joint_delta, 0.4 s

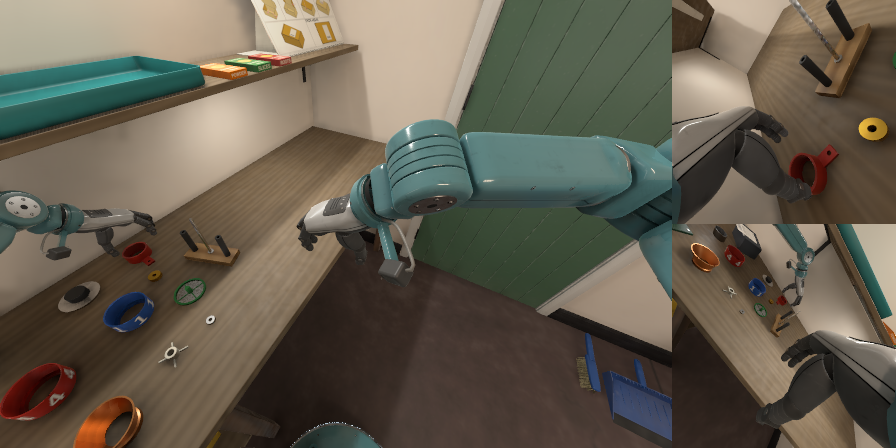R joints 102 29 -83 126 69 -69 31, 409 3 215, 17 -8 -98, 39 92 -1, 78, tips 15 0 124, 21 93 125, 4 93 126. L joints 49 64 -33 65 86 -55 -49, 562 548 64, 11 18 -98, -87 50 0, 77, tips 15 -1 125, 24 -92 126, 7 -92 125. Torso joints 266. Base. Head 0 45. Camera 166 0 523, 71 0 -71, 0 -100 0

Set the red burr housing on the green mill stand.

R500500500500500500500501t500500500i500500500m500500500 L508512478489524509487499t500500500i500500500m500500500 B500500500
